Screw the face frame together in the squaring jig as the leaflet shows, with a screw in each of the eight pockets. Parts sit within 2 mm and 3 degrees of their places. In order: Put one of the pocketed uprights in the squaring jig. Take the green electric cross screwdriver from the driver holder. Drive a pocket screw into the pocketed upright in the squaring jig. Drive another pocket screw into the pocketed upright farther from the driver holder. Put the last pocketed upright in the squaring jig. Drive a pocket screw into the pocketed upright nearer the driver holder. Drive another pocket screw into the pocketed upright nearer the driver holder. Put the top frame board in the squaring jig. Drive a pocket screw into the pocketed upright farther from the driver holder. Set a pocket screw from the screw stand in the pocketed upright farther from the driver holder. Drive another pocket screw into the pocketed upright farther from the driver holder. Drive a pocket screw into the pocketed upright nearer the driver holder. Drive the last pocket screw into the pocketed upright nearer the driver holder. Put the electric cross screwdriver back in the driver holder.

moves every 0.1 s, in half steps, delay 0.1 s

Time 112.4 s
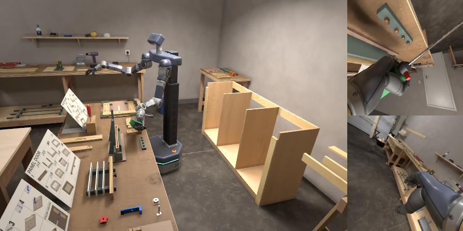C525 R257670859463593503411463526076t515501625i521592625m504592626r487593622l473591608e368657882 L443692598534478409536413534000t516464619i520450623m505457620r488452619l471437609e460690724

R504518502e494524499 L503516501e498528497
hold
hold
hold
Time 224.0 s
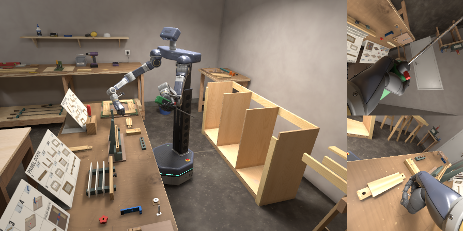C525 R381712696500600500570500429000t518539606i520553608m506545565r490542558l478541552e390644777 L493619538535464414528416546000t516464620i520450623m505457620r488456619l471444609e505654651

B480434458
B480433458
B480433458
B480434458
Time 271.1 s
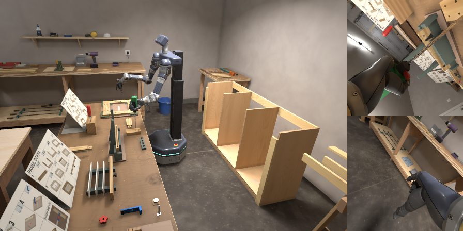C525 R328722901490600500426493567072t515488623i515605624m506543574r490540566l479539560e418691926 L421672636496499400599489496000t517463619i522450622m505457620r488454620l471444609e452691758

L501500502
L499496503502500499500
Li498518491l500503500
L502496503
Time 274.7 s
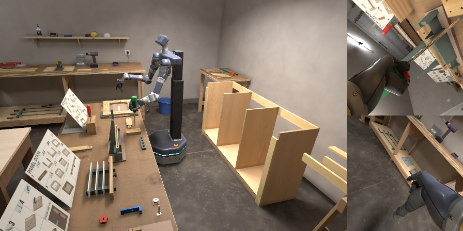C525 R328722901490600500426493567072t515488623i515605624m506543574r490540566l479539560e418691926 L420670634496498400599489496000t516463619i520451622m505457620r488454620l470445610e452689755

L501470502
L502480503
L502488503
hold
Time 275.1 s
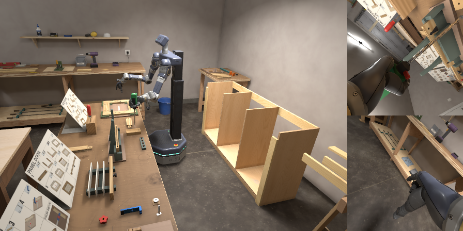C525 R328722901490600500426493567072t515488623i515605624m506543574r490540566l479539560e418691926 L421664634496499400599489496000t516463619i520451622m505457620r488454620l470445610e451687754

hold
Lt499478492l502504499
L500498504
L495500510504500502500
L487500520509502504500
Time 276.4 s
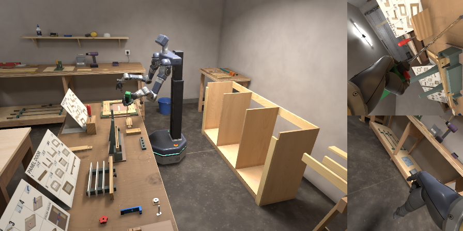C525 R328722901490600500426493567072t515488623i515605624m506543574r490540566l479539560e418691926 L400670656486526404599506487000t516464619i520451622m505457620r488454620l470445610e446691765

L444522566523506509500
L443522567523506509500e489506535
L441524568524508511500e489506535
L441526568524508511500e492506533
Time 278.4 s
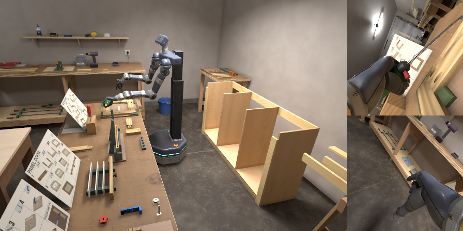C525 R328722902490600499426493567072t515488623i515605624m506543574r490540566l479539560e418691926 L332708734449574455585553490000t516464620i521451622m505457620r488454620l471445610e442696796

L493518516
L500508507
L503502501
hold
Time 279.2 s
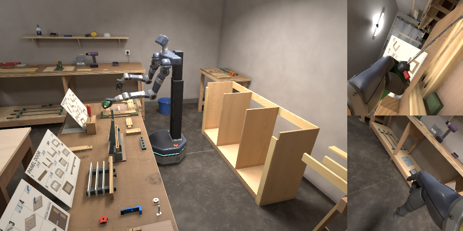C525 R328722902490600499426493567072t515488623i515605624m506543574r490540566l479539560e418691926 L330713737448574457584554491000t516464620i521451622m505457620r488454620l471445610e443696796

L503496498
hold
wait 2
L503500501
L502504503
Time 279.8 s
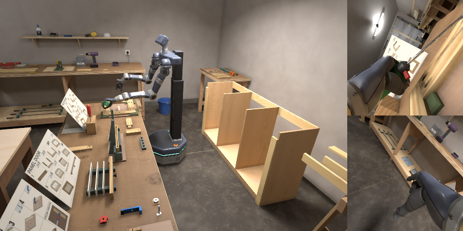C525 R328722902490600499426493567072t515488623i515605624m506543574r490540566l479539560e418691926 L330712737448574457584554491000t516464620i521451622m505457620r488454620l471445610e443696796

L502508503497500499500
L502508503
L500508504
L500506507
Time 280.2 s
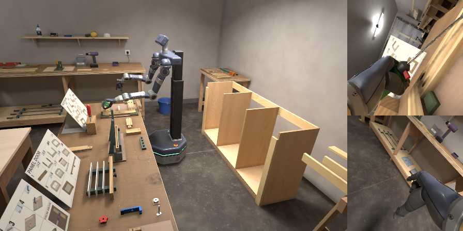C525 R328722902490600499426493567072t515488623i515605624m506543574r490540566l479539560e418691926 L330714737448573456584553490000t516464620i521451622m505457620r488454620l471445610e444697796

L500504512
L500504512
L500504514
L498502515
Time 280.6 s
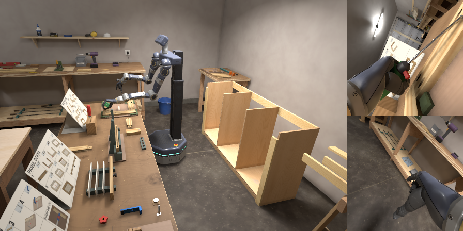C525 R328722902490600499426493567072t515488623i515605624m506543574r490540566l479539560e418691926 L329716739448573456584553490000t516464620i521451622m505457620r488454620l471445610e444697797

L498502515e493496516
L499500517
L497500518
L498500515
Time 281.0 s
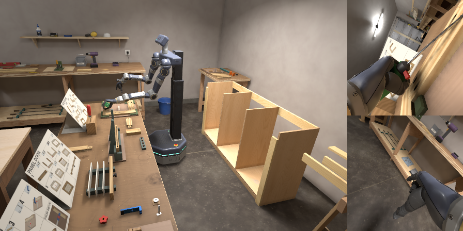C525 R328723902490600499426493567072t515488623i515605624m506543574r490540566l479539560e418691926 L328717743448573456584553490000t516464620i521451622m505457620r488454620l471445610e444697799

L499502513
L499500513
L497502518
L495502522
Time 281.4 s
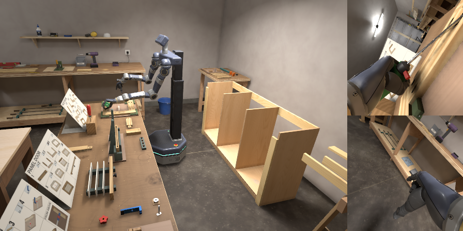C525 R328722901490600500426493567072t515488623i515605624m506543574r490540566l479539560e418691926 L328718745448573456584554491000t516464620i521451622m505457620r488454620l471445610e444697800

L493504526499500498500t500477491i498517492l501504499
L493504530
L491506534t504474489i499515493l503505499
L489508535
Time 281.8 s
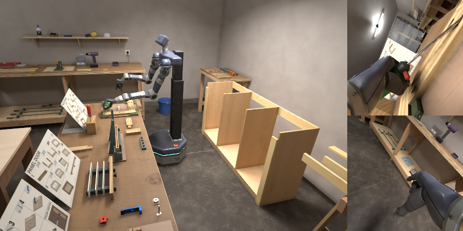C525 R328722901490599500426493567072t515488623i515605624m506543574r490540566l479539560e418691926 L328718745448573456584554491000t515464620i521451622m505457620r488454620l469445610e444697801

L490508537
L490508537
hold
L487506536
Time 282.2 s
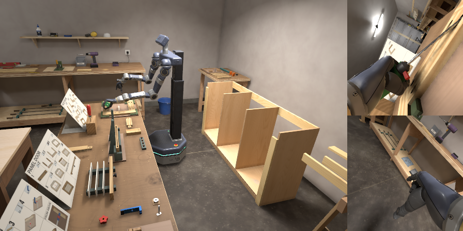C525 R328722901490599500426493567072t515488623i515605624m506543574r490540566l479539560e418691926 L328718746448574457584554491000t515464619i519450622m505457620r488454620l469445610e444697801

hold
hold
L487508536
L488508538
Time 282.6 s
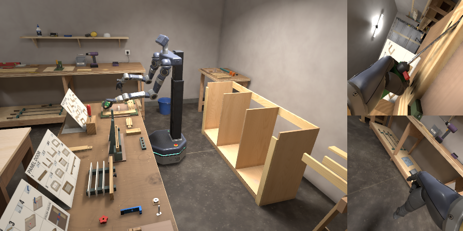C525 R328722901490599500426493567072t515488623i515605624m506543574r490540566l479539560e418691926 L328718746448574457584554490000t515464619i519450622m505457620r488454620l468445610e444697801

hold
L488508538
hold
hold
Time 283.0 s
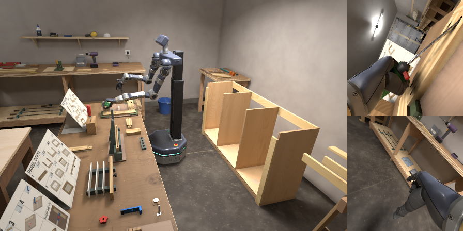C525 R328722901490599500426493567072t515488623i515605624m506543574r490540566l479539560e418691926 L327718747448574457584554490000t515464619i519451622m505457620r488454620l468445610e444697801

L488508538
hold
L488506538
hold
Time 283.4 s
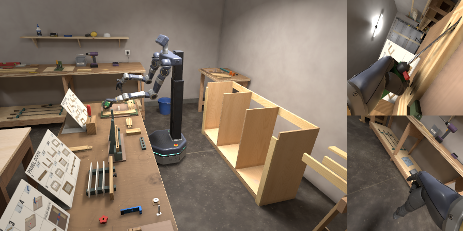C525 R328722901490599500426493567072t515488623i515605624m506543574r490540566l479539560e418691926 L327718747448574457584554490000t515464619i519451622m505457620r488454620l468445610e444697801

L488506538
hold
L488506538
hold
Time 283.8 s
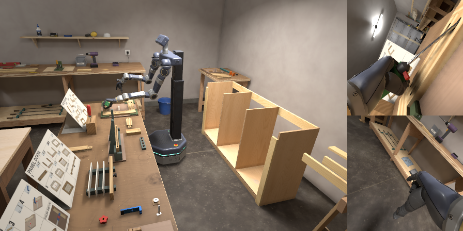C525 R328722901490599500426493567072t515488623i515605624m506543574r490540566l479539560e418691926 L327718747448574457584553490000t515464619i519451622m505457620r488454620l468445610e444696802

L487508536
L487508536
L488506538
L488506538
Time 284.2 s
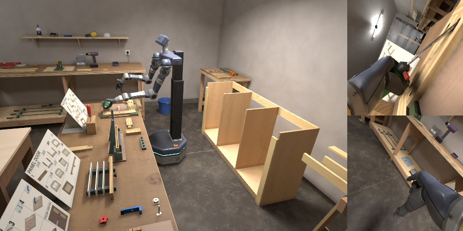C525 R328722901490599500426493567072t515488623i515605624m506543574r490540566l479539560e418691926 L327718748448574457584553490000t515464619i519451622m505457620r488454620l468445610e443696802

L488506538
hold
L488506538
hold
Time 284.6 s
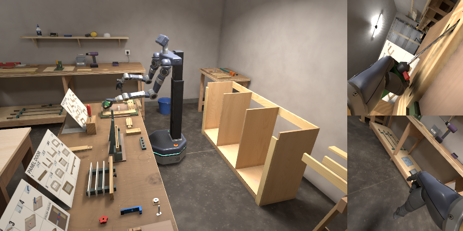C525 R328722901490599500426493567072t515488623i515605624m506543574r490540566l479539560e418691926 L327718748448574457584553490000t515464619i519451622m505457620r488454620l468445610e443696802

L488506538
hold
L488506538
hold
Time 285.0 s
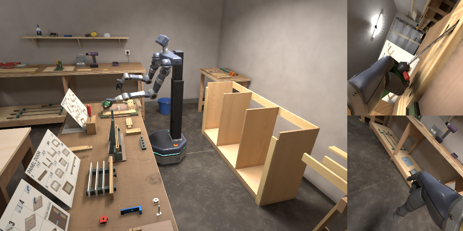C525 R328722901490599500426493567072t515488623i515605624m506543574r490540566l479539560e418691926 L327718748448574457584553490000t515464619i519451622m505457620r488454620l468445610e443696802

L488506538
L487506539
hold
hold
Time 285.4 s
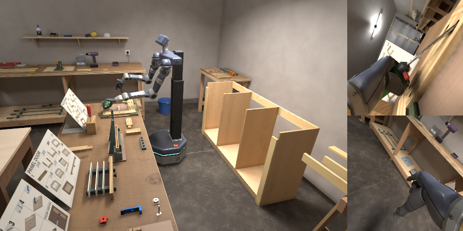C525 R328722901490599500426493567072t515488623i515605624m506543574r490540566l479539560e418691926 L327718749449575457585552490000t515465619i519451622m505457620r488454620l468445610e443696803

hold
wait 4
L490506532
L493504526
L499500510
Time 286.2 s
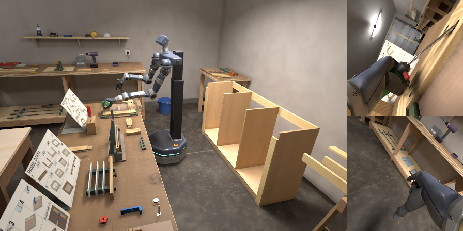C525 R328722901490599500426493567072t515488623i515605624m506543574r490540566l479539560e418691926 L327718748449575458585552490000t515464619i519451622m505457620r488454620l468445610e443696803

L505496492
L508490476
L515482460
L519470451
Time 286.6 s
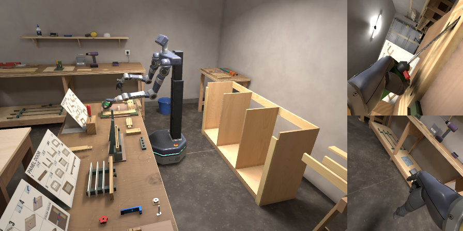C525 R328723903490600499426493567072t515488623i515605624m506543574r490540566l479539560e419691926 L327717746448574457584553489000t517463619i519450622m505457620r488454620l470446610e443697801

L520462449t501476490
L527456450497496499500
L537456446491496496500
L552458439486496492500e501500490
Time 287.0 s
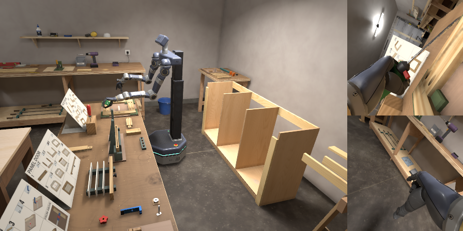C525 R328722902490600499426493567072t515488623i515605624m506543574r490540566l479539560e418691926 L332709734449573454584553490000t517463619i519450622m505457620r488454620l470446610e443697797

L564460433483494492500e505502490
L571462429480494491500e509504485
L572462426479494489500e507504481
L570460427479494489500e503502479
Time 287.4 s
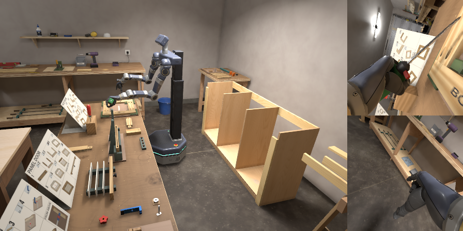C525 R328722902490600499426493567072t515488623i515605624m506543574r490540566l479539560e418691926 L347701718456569442588546487000t517463619i519450622m505457620r488454620l470446610e445698794

L571460429479494489500e503500479
L572462431478494488500e501500478
L572462431478494488500e500498477
L572462431476494489500e498496475
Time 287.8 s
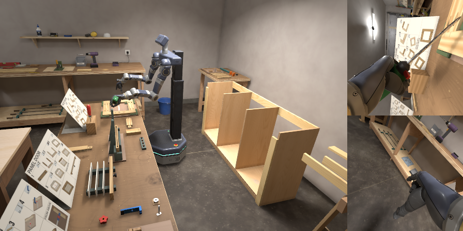C525 R328723902490600499426493567072t515488623i515605624m506543574r490540566l479539560e418691926 L362693702464561430592536484000t517463619i519450622m505457620r488454620l470446610e447698789

L572462431476492489500e497496473
L574462430477492491500e496496472
L572462431476494489500
L572466434478494488500t500476490l502504499
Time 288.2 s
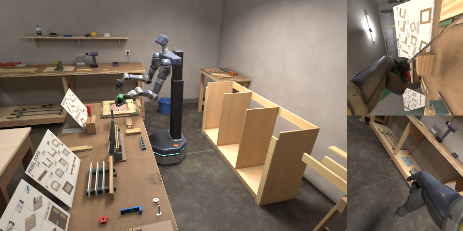C525 R328722901490600499426493567072t515488623i515605624m506543574r490540566l479539560e418691926 L378684686472550418595526483000t517463619i519450622m505457620r488454620l470446610e447698784

L570468435478492488500
L570468435476492489500
L570468435476494489500
L569472437476494489500
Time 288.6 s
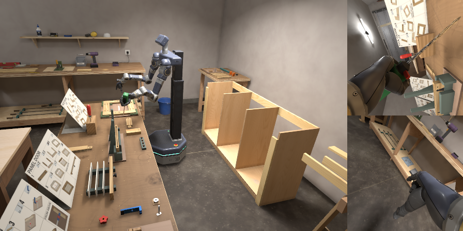C525 R328722901490600499426493567072t515488623i515605624m506543574r490540566l479539560e418691926 L394677671481537409598514485000t517463619i519450622m505457620r488454620l469446610e447696777

L566474440476494489500
L566474440476494489500e501488468
L566476440476492489500e501488468
L565478442477492491500e508490467
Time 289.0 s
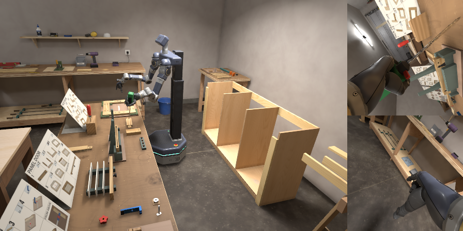C525 R328722901490600500426493567072t515488623i515605624m506543574r490540566l479539560e418691926 L409671657487521403599502488000t517463619i519450622m505457620r488454620l469446610e449694769

L564482443477494491500e512490466
L562484444476494489500e512488466
L556488450479494489500
L542496462486494492500
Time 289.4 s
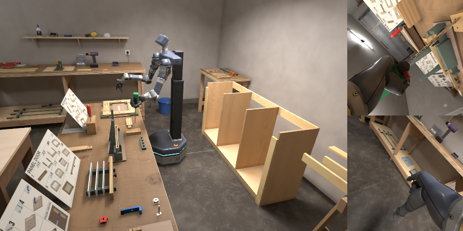C525 R328722901490600500426493567072t515488623i515605624m506543574r490540566l479539560e418691926 L422668644493504400599493493000t517463619i519450622m505457620r488454620l469446610e451692762

L526506477490496495500
L512516493
L507520500
L502520503
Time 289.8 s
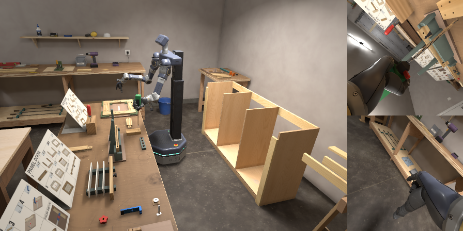C525 R328722901490600500426493567072t515488623i515605624m506543574r490540566l479539560e418691926 L427670639495497400599489496000t517463619i519450622m505457620r488454620l469446610e453692759

L502518503t499476491
L501512502
L501506502
hold
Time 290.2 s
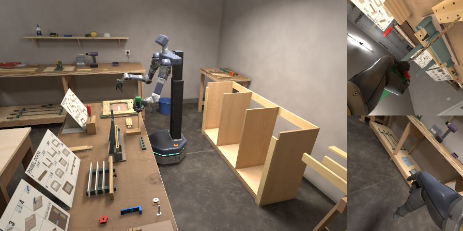C525 R328722901490600500426493567072t515488623i515605624m506543574r490540566l479539560e418691926 L427674639496497400599489496000t516464620i519450622m505457620r488454620l469446610e454693761

L500498504
hold
L501498502
hold
hold
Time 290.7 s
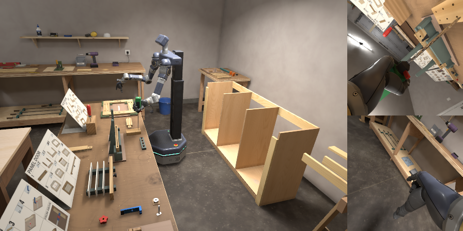C525 R328722901490600500426493567072t515488623i515605624m506543574r490540566l479539560e418691926 L427674639495497400599489496000t516464620i519450622m505457620r488454620l469446610e454693761

L504498500502500499500
L507500496503500498500
L508502495
L507502493503500498500
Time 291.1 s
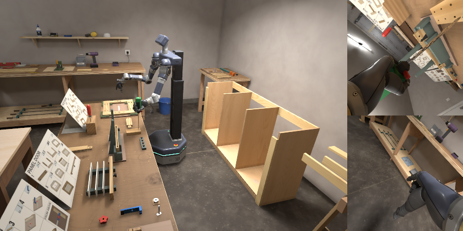C525 R328722901490600500426493567072t515488623i515605624m506543574r490540566l479539560e418691926 L428675638495499400599488496000t516464620i519450622m505457620r488454620l469446610e455693760

L506500494
L502500496
L499502498
L497502499
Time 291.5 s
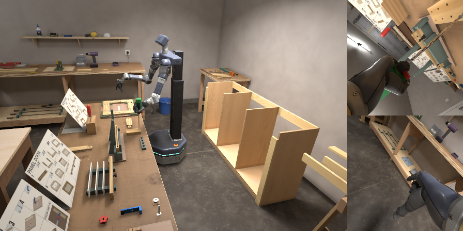C525 R328722901490600500426493567072t515488623i515605624m506543574r490540566l479539560e418691926 L428676637495500400599488495000t516464620i519450622m505457620r488454620l469446610e455692759

L497502499
L498504501
L501504502
L501504502
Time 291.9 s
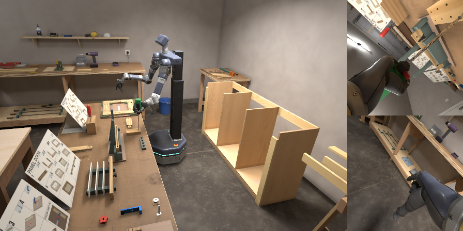C525 R328722901490600500426493567072t515488623i515605624m506543574r490540566l479539560e418691926 L428677636495500400599487496000t516464620i519450622m505457620r488454620l469446610e455692758

hold
Lt499476490i500517492l502504499
hold
L501500502
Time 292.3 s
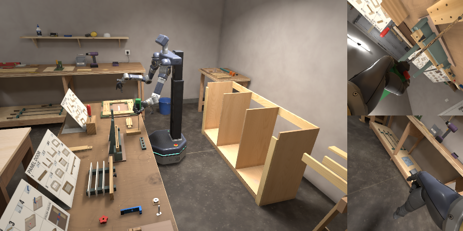C525 R328722902490600499426493567072t515488623i515605624m506543574r490540566l479539560e418691926 L428677636496500400599488496000t516464620i520450622m505457620r488454620l469446610e455692758

L503496501i499515493
L503490501
L504480502
L502472503i500517492
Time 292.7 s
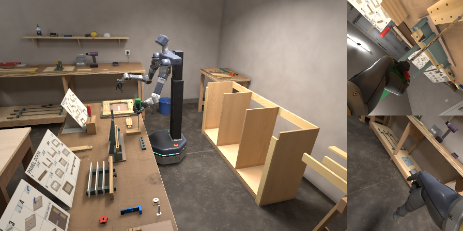C525 R328722901490600500426493567072t515488623i515605624m506543574r490540566l479539560e418691926 L428676636495500400599487495000t516463619i519450622m505457620r488454620l469446610e454691758

L502466503
L501460502
L501458502i499516493
L501462502
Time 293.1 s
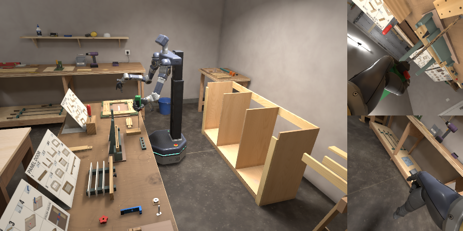C525 R328722901490600500426493567072t515488623i515605624m506543574r490540566l479539560e418691926 L428669636495500400599488496000t516464619i521450622m505457620r488454620l470445610e454690757

L502470503
L502478503
hold
hold
